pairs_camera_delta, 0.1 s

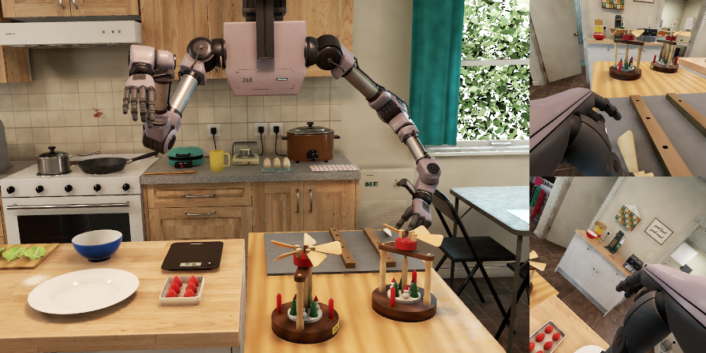R -306 -147 1334, 7 100 -4, 18 -5 -98, 96, tips 15 -12 123, 26 105 124, 5 106 125, -16 106 122, -40 102 103. L 469 192 1723, -60 80 5, -14 -16 98, 57, tips 15 3 125, 25 -95 126, 5 -43 74, -11 -40 66, -27 -37 59. Base. Camera 1485, -2 -98 -21

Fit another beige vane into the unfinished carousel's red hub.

L: position x=-5 y=+17 z=+3 grip=+1 thumb thumb_x=+0 thumb_y=+0 thumb_z=+0 index index_x=+0 index_y=+0 index_z=+0 middle middle_x=+0 middle_y=+0 middle_z=-1 ring ring_x=+0 ring_y=+0 ring_z=-1 little little_x=+0 little_y=+0 little_z=+0 | base forward=+0 left=+0 turn_left=+0.0
